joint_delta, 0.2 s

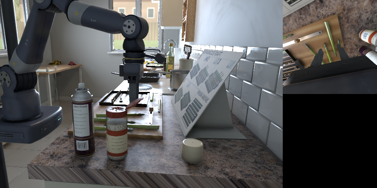R joints 18 40 63 0 77 -17, 568 -162 107, 0 0 -100, -2 -100 0, 48. Torso joints 496. Base. Camera 652 -812 285, -9 97 -23, 100 10 1

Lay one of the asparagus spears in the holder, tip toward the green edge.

R502543463499489497474 B500500500
